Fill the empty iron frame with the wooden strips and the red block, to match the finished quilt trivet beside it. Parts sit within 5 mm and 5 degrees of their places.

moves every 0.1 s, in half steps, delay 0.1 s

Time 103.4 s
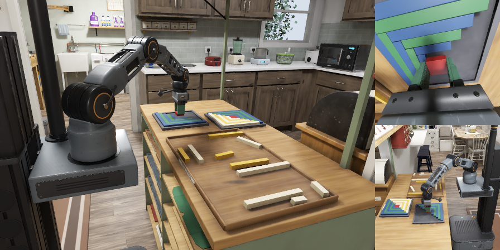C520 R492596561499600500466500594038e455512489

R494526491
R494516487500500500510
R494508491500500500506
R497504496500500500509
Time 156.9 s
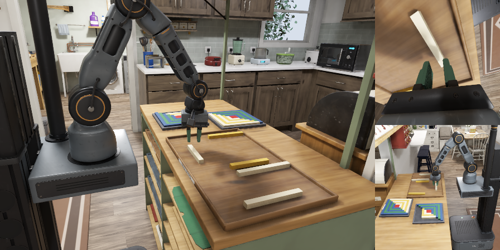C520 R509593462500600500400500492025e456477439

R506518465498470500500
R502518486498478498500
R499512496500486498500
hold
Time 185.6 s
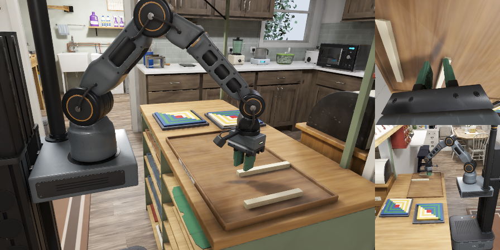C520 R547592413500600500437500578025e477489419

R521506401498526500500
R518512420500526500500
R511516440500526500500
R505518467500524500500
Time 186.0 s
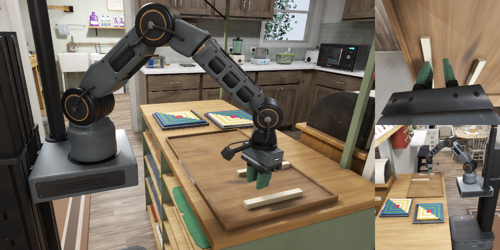C520 R551593392499600500454500589025e480494409

R500516488500518498500
R498512498
hold
hold
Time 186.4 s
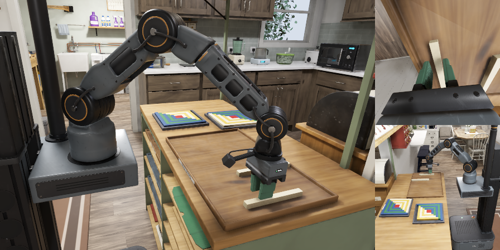C520 R552596387500600500466500594025e482497407

hold
hold
R498518498
R498534498
R496530501
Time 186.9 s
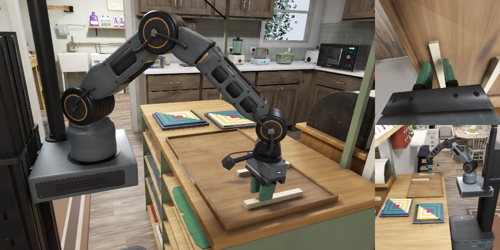C520 R552599387500600500466500594025e483498407

R496512501
hold
R498502498500500500474
hold
hold
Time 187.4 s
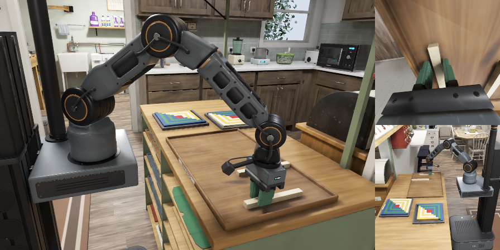C520 R552602387500600500466500594025e484499406

hold
hold
hold
R496498501
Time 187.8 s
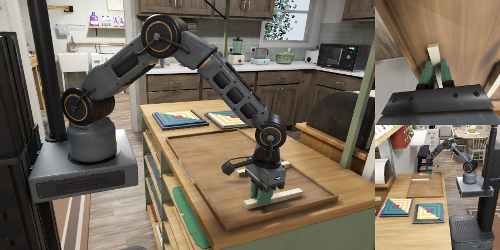C520 R552602387500600500466500594017e484499406

R496482503
R493466507
R484460529
R472462555
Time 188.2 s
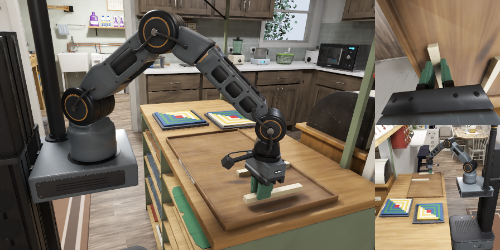C520 R552597389500600500466500594016e482497407

R464472579
R457482596
R454494603
R452498605
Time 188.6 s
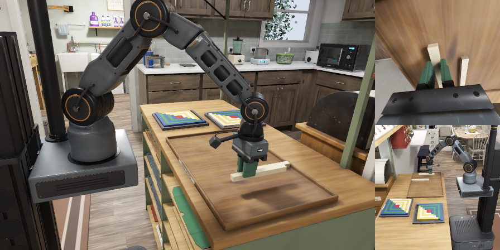C520 R544591407500600499466501594016e476489415

R454500603
R454502603
R454502603
R452502605
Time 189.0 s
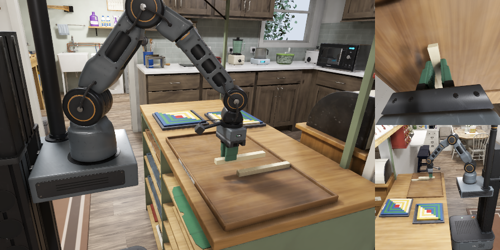C520 R535591430500600499466500594016e470483425

R454500603
R454500603
R454500603
R454502605
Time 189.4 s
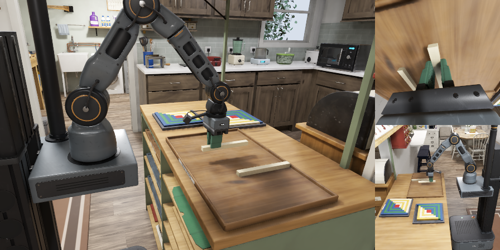C520 R526591452500600499466501594016e464480434

R456502602
R456500602
R454500605
R454502605
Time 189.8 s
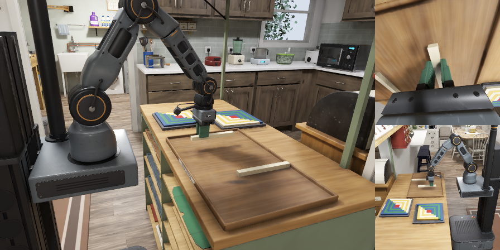C520 R517591475500600499466500594016e461480443

R454502605
R454502605
R454500605
R454502605
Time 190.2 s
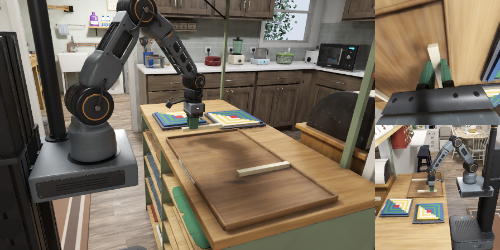C520 R507591497500600500466500594016e458482453

R454502607
R454502605
R454500605
R454502603
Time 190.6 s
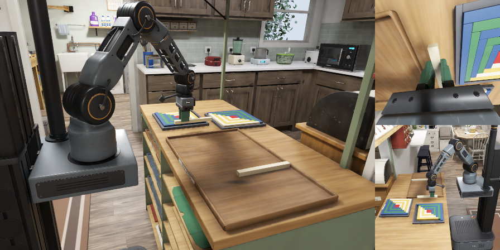C520 R498591520500600500466500594016e455486464

R454502605
R454502605500502500500
R454502605
R454502603
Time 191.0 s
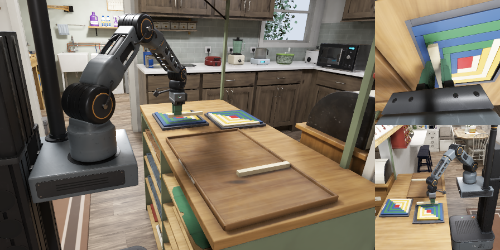C520 R488591543500600499467501594016e452494476

R455502600
R455502600
R455504596
R458506590
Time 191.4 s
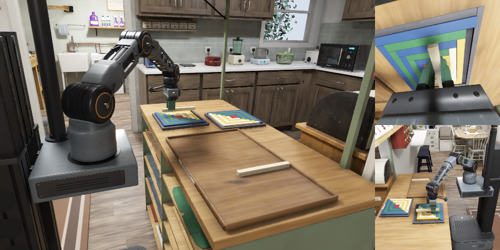C520 R479591565500600499467501594016e449507488

R465512570
R471518549
R483520523
R492518503
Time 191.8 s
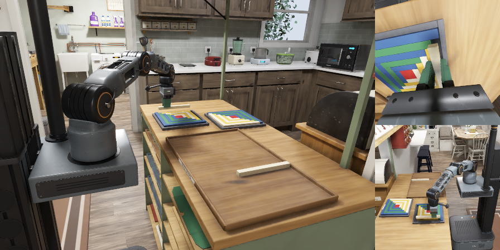C520 R473594580500600499466501594016e446526498

R495510495
hold
R496502490
hold
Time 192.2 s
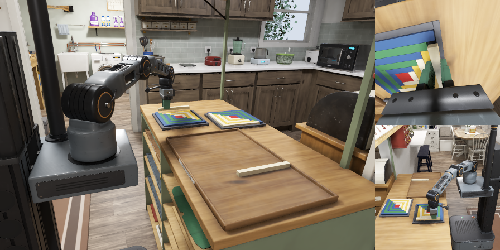C520 R472596581500600499466500594016e446530499

hold
hold
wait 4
R496514490
R496524490
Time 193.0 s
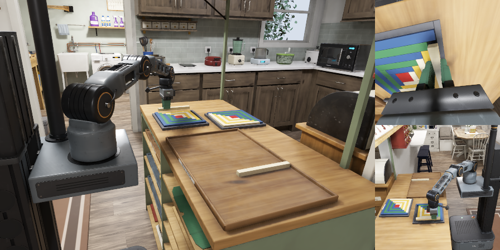C520 R473596581500600500466500594016e446530499

R496520488
R493508483
hold
R494502491
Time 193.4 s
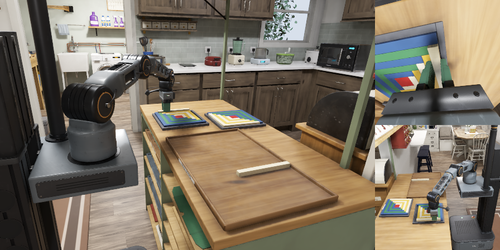C520 R472599579500600500467500594016e446529499

R494508491
R495510493498500500510
R497508492498500500506
R497506492
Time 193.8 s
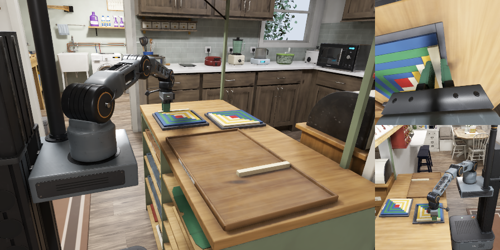C520 R472600579499600499467501594016e446529499

hold
hold
hold
R495500493500500500503
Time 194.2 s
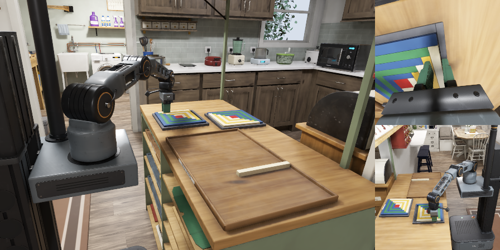C520 R472600579499600499467501594022e446530499

hold
R497502492
R497502492
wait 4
R503486481
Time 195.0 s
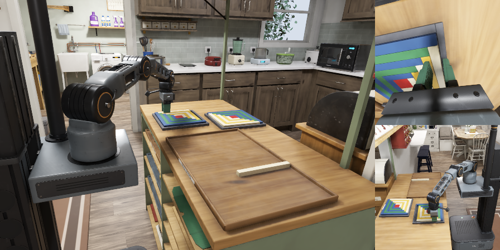C520 R472601579499600499467501594025e447530499

R511472468502500500500
R526464445
R537468425
R544478410
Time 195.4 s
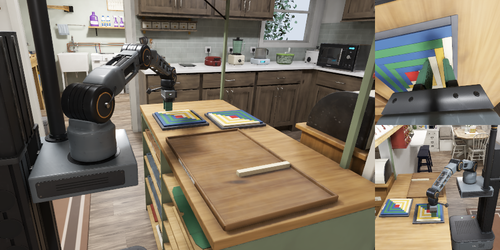C520 R477595572499600500467500594025e448519495

R549486403
R549494401
R551498399
R549500401
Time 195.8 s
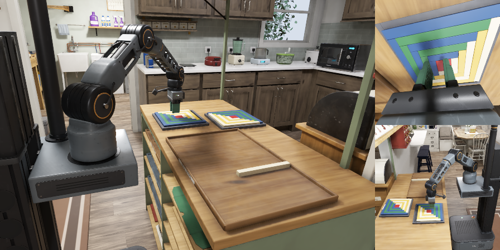C520 R487592551499600500467500594025e452502484

R549500401
R549502403
R551502401
R551500401
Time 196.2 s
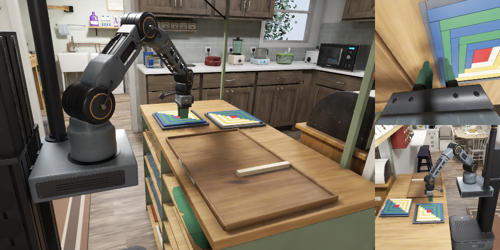C520 R499592530499600500467499594025e456493472

R551500401
R549500403
R549500403
R549500403
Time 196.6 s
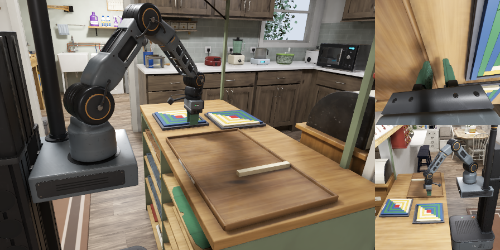C520 R510592509499600500467500594025e460488462

R549502403
R551502401
R551500401
R549500401
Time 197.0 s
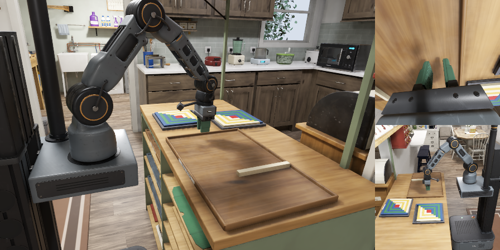C520 R521592488499600500467500594025e464485452

R549500403
R551500401
R551500403
R551502401
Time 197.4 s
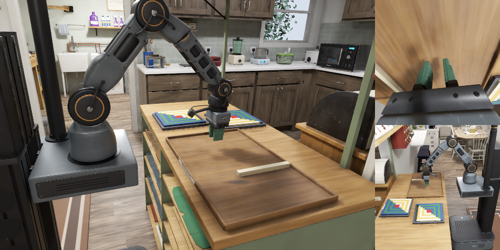C520 R532592467499600500467500594025e469485443

R551502401
R549500403
R549500403
R550502405
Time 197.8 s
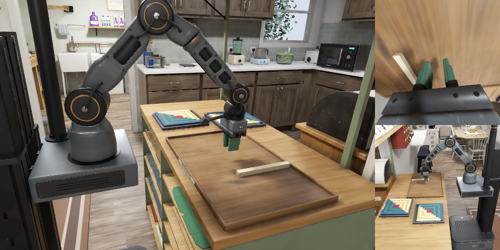C520 R543592445499600500467500594025e474487434

R545506412
R535510430
R526516447
R513518470
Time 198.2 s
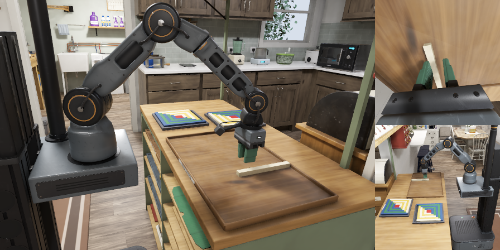C520 R552594428499600500467500594025e480491426

R504518487
hold
R496504501
hold
